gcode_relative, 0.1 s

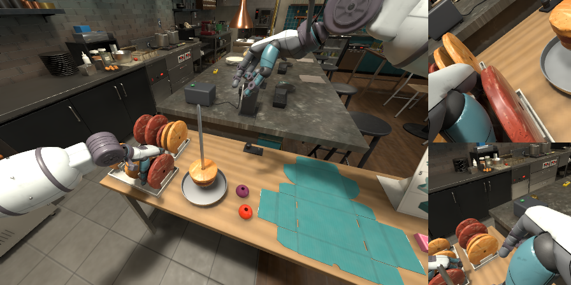R 666 -28 456, -25 52 -82, 91 42 0, 31, tips 21 23 153, 21 94 155, 8 54 93. L 627 318 78, 1 0 -100, -94 34 -1, 119, tips 21 15 151, 30 -128 154, 5 -128 154. Base. Head 6 41. Camera 222 8 623, 75 8 -66, 10 -99 0

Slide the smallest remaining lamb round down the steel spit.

T1 G91 G1 X-0.5 Y0.6 Z12.5 A0.0 B0.0 C0.0 S30.8
T2 G91 G1 X0.0 Y0.0 Z0.0 A0.0 B0.0 C0.0 S104.4
T2 M100 (thumb) 0.0 -5.8 0.9
T2 M100 (index) 0.0 4.5 0.7
T2 M100 (middle) 0.9 1.9 -0.1
